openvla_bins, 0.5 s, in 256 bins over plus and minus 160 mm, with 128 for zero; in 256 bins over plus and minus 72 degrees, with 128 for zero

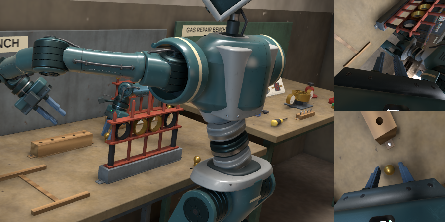R -245 103 1884, -39 92 9, -53 -30 79, 50. L -335 17 1406, 70 66 28, 71 -70 -12, 26. Base. Camera 700, 12 -95 -29

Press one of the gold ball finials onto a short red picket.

128 128 128 128 129 128 0 128 128 128 128 128 128 61 128 128 128
